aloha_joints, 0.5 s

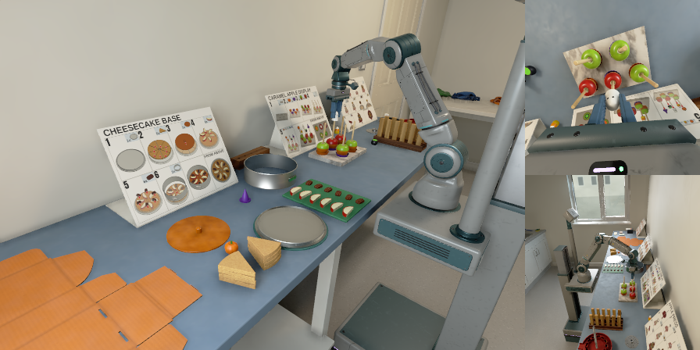R joints -3 30 -31 83 15 72 -21, 583 -170 185, 0 -1 -100, 15 99 -1, 23. Torso joints 481. Base. Camera -162 1148 544, 61 -68 -42, -73 -68 3
[-0.050, 0.526, -0.539, 1.441, 0.269, 1.250, -0.366, 0.21, 0.481, 0.000, 0.000, 0.000]

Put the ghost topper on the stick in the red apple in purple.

[-0.049, 0.535, -0.533, 1.464, 0.274, 1.219, -0.370, 0.33, 0.481, 0.000, 0.000, 0.000]
